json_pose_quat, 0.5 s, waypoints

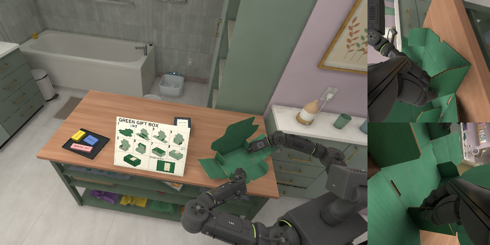R 577 -122 43, 50 5 -86, -11 99 0, 0, tips 14 36 104, 20 45 105, 5 45 105, -9 36 47, -18 35 42. L 439 96 65, 64 5 -77, -8 100 0, 0, tips 13 -32 104, 22 -41 105, 6 -41 104, -8 -34 54, -18 -33 49. Base. Camera 9 671 1074, 64 -32 -70, -38 -92 8
{"right": {"position": [0.577, -0.122, 0.043], "rotation": [0.261, -0.051, 0.964, 0.014], "gripper": 0.000, "thumb": [0.014, 0.036, 0.104], "index": [0.020, 0.045, 0.105], "middle": [0.005, 0.045, 0.105], "ring": [-0.009, 0.036, 0.047], "little": [-0.018, 0.035, 0.042]}, "left": {"position": [0.439, 0.096, 0.065], "rotation": [0.342, -0.039, 0.939, 0.014], "gripper": 0.000, "thumb": [0.013, -0.032, 0.104], "index": [0.022, -0.041, 0.105], "middle": [0.006, -0.041, 0.104], "ring": [-0.008, -0.034, 0.054], "little": [-0.018, -0.033, 0.049]}, "base": [0.000, 0.000, 0.000]}

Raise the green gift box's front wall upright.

{"right": {"position": [0.578, -0.122, 0.038], "rotation": [0.258, -0.051, 0.965, 0.011], "thumb": [0.022, 0.069, 0.083], "index": [0.015, 0.028, 0.096], "middle": [0.004, 0.032, 0.097], "ring": [-0.009, 0.035, 0.047]}, "left": {"position": [0.454, 0.098, 0.063], "rotation": [0.267, -0.038, 0.963, 0.014], "thumb": [0.018, -0.067, 0.083], "index": [0.013, -0.021, 0.094], "middle": [0.004, -0.026, 0.094], "ring": [-0.008, -0.034, 0.051], "little": [-0.017, -0.033, 0.045]}}
